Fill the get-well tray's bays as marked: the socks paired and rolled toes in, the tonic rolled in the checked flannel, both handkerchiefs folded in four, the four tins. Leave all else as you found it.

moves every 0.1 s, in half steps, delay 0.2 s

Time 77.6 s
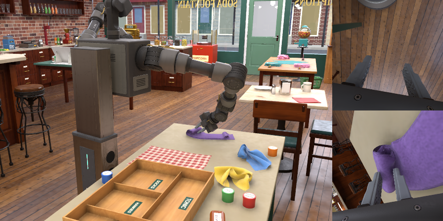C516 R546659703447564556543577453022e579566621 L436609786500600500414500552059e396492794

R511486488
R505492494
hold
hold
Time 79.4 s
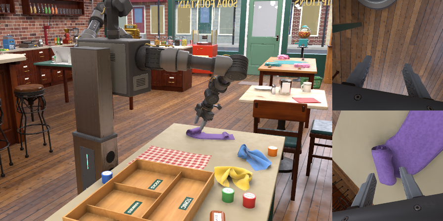C516 R546653703477592530554538425044e582557632 L436609786500600500414500552059e397492794

R489502512470500477504
R489504515470500477500
R489504515470500477500
R487504516470500477500
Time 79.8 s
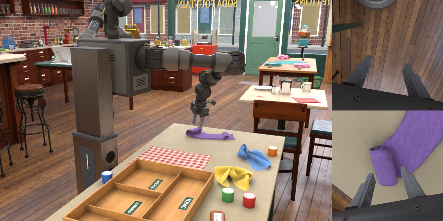C516 R544653705490599513557517419048e583555649 L436609786500600500414500552059e397492794

R485504517468500478503e457490642
R485506517468500478500e446494637
R486508519471500479500e440500624
R487516516472500481500e437510609
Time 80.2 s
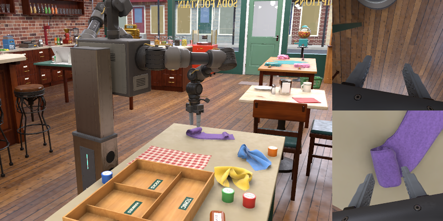C516 R542654708505600492557490419051e578553677 L436609786500600500414500552059e397492794

R489526512477500484500e441516590
R498538501486500490500e462524551
R506546491
R510542486
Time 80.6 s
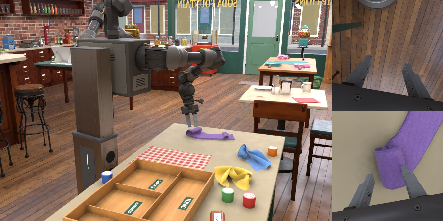C516 R540658711518595474555469422051e566554699 L436609786500600500414500552059e397492794

R508530487
R504516495
R500504500
hold
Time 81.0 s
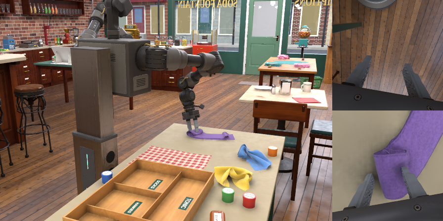C516 R541665709518595473554468423051e564560700 L436609786500600500414500552059e397492794

hold
hold
R501504497500498500492
R501504497500498500483
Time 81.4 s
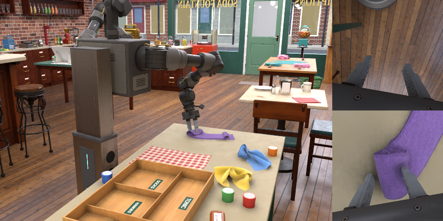C516 R541665709518595473554468423051e564560700 L436609786500600500414500552059e397492794

R502504496
R503500498500500500485
R502498496
R502498496500500500490
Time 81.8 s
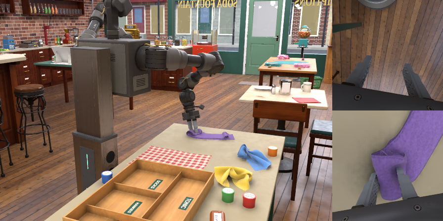C516 R542666709519595473555468423028e565561700 L436609786500600500414500552059e396492794

hold
R503500498500500500492
R502500496
R502500496
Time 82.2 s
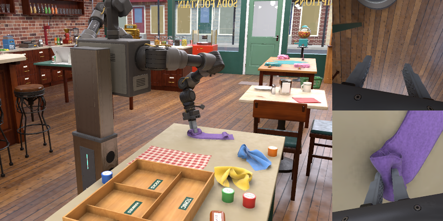C516 R542665708519595473555467423013e565560699 L436609786500600500414500552059e396492794

hold
R502502499500500500495
R500502500500500500504
hold
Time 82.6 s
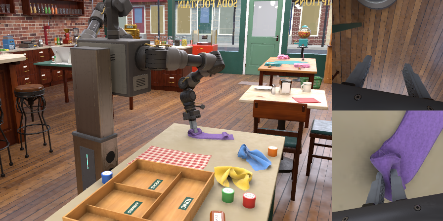C516 R542665708519595474555468423012e565560699 L436609786500600500414500552059e396492794

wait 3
R502494499505498504500
R503488498511494509500
R503482498517492515500
R505478497523488518500
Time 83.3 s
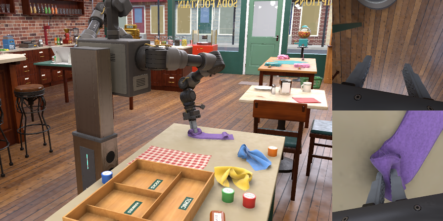C516 R542664708517595476556470423012e568559696 L436609786500600500414500552059e396492794

R505478497525486522500
R505482497525484522500
R505486494522484521500
R504490492520482522500
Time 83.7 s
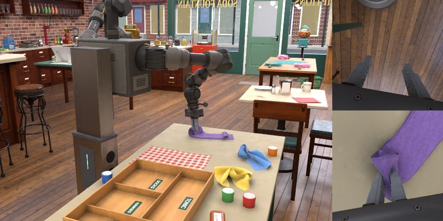C516 R543661707508599490564487424012e575555683 L436609786500600500414500552059e396492794

R503490491520482522500
R502490489520480522500e518498407
R504492488519478524500e513498413
R505492487519478524500e507502419
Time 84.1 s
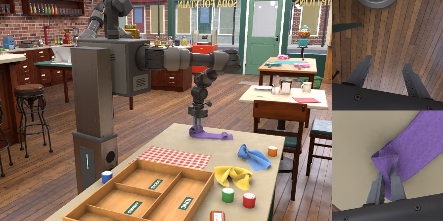C516 R544658706493600505573508433012e581555663 L436609786500600500414500552059e396492794

R505494489517480525500
R505494489516480523500
R506494491516480523500
R507496493515480526500
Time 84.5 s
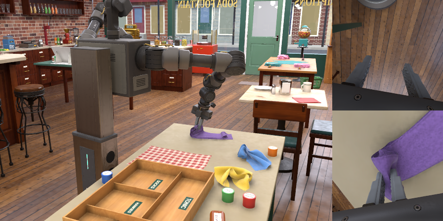C516 R545657703475596515579529446012e583555647 L436609786500600500414500552059e396492794

R508498494514482527500
R507500495512482528500
R507500495512482528500
R507502495513482530500
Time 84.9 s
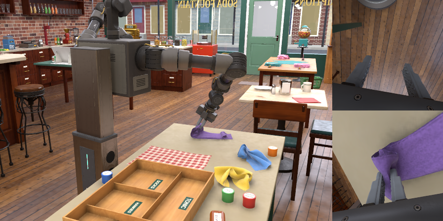C516 R547656701454587521578550463012e583557638 L436609786500600500414500552059e396492794

R508504494511482529500
R510504493509480528500
R512506492507478527504
R514508493504476524500
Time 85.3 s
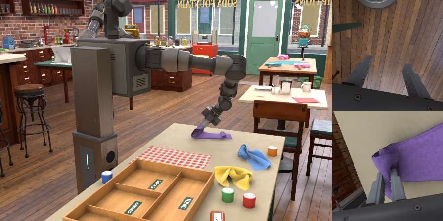C516 R549657700435573520570568478012e583560641 L436609786500600500414500552059e396492794

R518512495504476519500
R519514499503478515500
R517512500501484512500
R511508502500488507500e489520544
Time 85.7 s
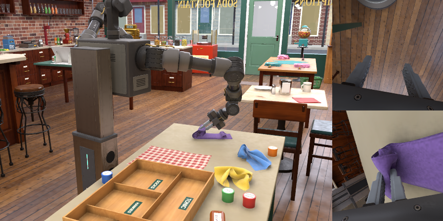C516 R551658699423563512562578490011e582563651 L436609786500600500414500552059e396492794

R506504501
hold
hold
hold
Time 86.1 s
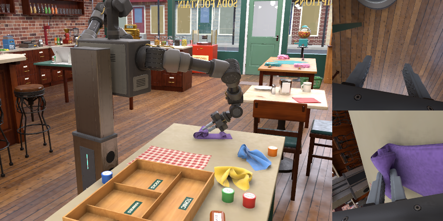C516 R554660699419558505558581496011e580567660 L436609786500600500414500552059e396492794

hold
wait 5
R500504500501500497500
R500510500500500493500
R499512498500500490500
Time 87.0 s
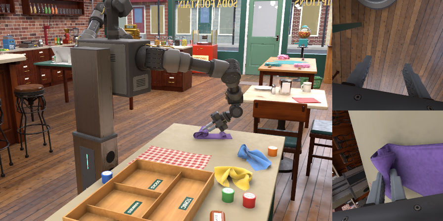C516 R554660699419558505558581496011e581567660 L436609786500600500414500552059e396492794

R497510499500500490500
R498506501
R498502501501498497500
hold
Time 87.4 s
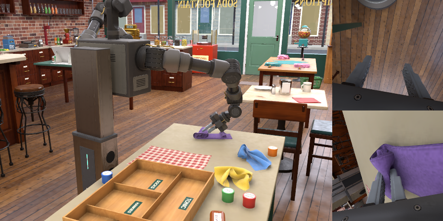C516 R554662699423563505563577495011e581566658 L436609786500600500414500552059e396492794

R500500500
hold
hold
R497498499500500500510
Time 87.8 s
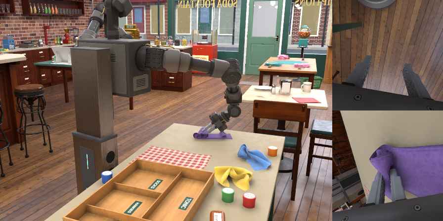C516 R554662699423564505564577496011e581566659 L436609786500600500414500552059e396492794

R494494499500500500517
R493492500
R493492500
R500492500
R507492500
